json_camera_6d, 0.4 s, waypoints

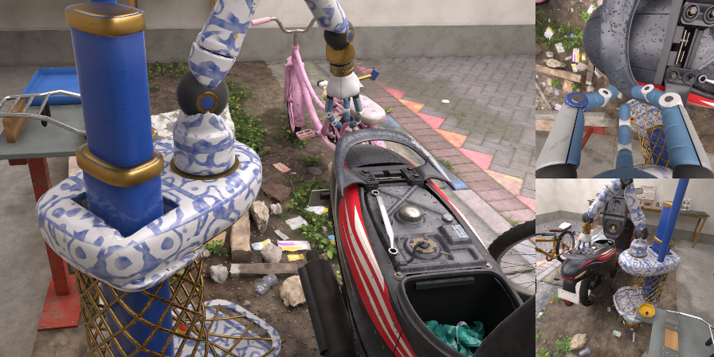R 213 -156 1445, 15 78 60, -22 62 -75, 24, tips 0 -20 147, 17 9 147, -17 10 147. Base. Camera 705, 3 -87 -49
{"arm": {"position": [0.213, -0.156, 1.445], "rotation": [0.963, 0.019, -0.268, -0.221, 0.623, -0.750], "gripper": 0.024, "thumb": [0.000, -0.020, 0.147], "index": [0.017, 0.009, 0.147], "middle": [-0.017, 0.010, 0.147]}, "base": [0.000, 0.000, 0.000]}

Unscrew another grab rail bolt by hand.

{"arm": {"position": [0.252, -0.094, 1.396], "rotation": [0.766, 0.328, -0.553, -0.643, 0.372, -0.669], "gripper": 0.024, "thumb": [0.000, -0.020, 0.147], "index": [0.018, 0.010, 0.147], "middle": [-0.017, 0.010, 0.147]}, "base": [0.000, 0.000, 0.000]}
